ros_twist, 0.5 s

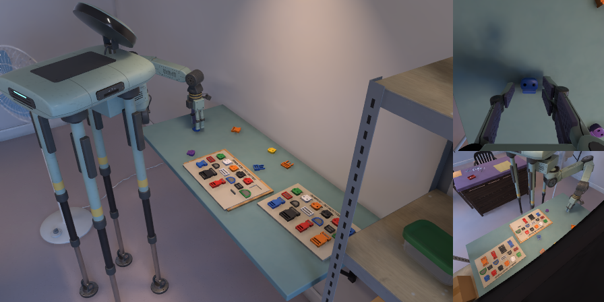R 533 -86 40, 0 0 -100, -32 -95 0, 52. Base. Camera -766 -1286 1042, 66 51 -55, 61 -79 0

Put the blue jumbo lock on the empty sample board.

twist: {linear: {x: -0.001, y: -0.002, z: -0.029}, angular: {x: 0.00, y: 0.00, z: 0.00}}
gripper: {position: 0.012}
cmd_vel: {linear: {x: 0.000, y: 0.000}, angular: {z: 0.000}}
